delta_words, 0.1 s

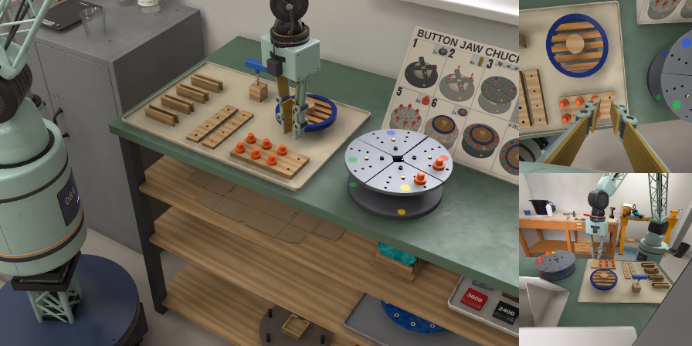R 51 910 1337, 2 100 -1, 66 -3 -75, 26. Base. Camera 1025, -2 62 78, 100 4 0

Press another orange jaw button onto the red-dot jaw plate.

R left 22 down 29 away 18 tipaway 1 tipleft 1 B500500500
